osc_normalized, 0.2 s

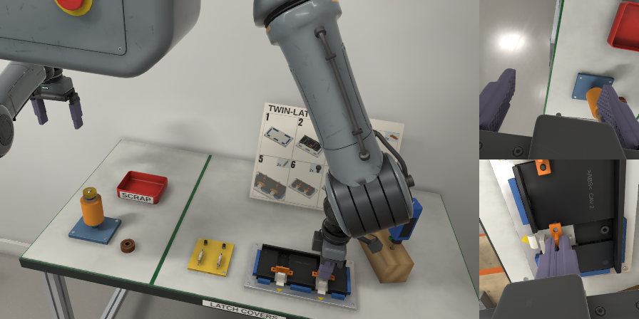R 191 -447 856, 0 0 -100, 100 0 0, 3. L 360 308 1049, 0 -6 -100, -1 -100 6, 94. Base. Camera -504 -308 1614, 82 11 -56, 19 -98 8

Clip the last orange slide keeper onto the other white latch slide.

[-0.003, -0.001, -0.025, 0.000, 0.000, 0.000, 1.00, 0.000, 0.000, 0.000, 0.000, 0.000, 0.000, -1.00, 0.000, 0.000, 0.000]
